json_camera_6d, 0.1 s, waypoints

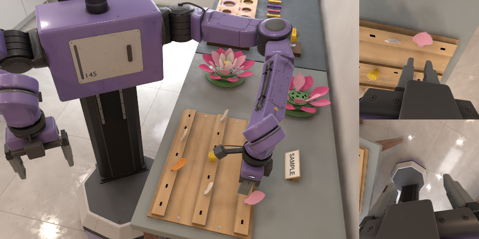R -304 104 753, -1 71 70, -94 24 -25, 94. L 173 176 885, -7 70 71, -24 68 -69, 23. Base. Camera 840, 1 -71 -70
{"right": {"position": [-0.304, 0.104, 0.753], "rotation": [0.348, 0.661, -0.665, -0.937, 0.238, -0.254], "gripper": 0.094}, "left": {"position": [0.173, 0.176, 0.885], "rotation": [0.969, 0.219, -0.114, -0.236, 0.684, -0.690], "gripper": 0.023}, "base": [0.000, 0.000, 0.000]}

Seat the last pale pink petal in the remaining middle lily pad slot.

{"right": {"position": [-0.304, 0.104, 0.753], "rotation": [0.348, 0.662, -0.664, -0.938, 0.238, -0.254], "gripper": 0.094}, "left": {"position": [0.173, 0.177, 0.885], "rotation": [0.967, 0.223, -0.121, -0.243, 0.679, -0.693], "gripper": 0.023}, "base": [0.000, 0.000, -0.001]}
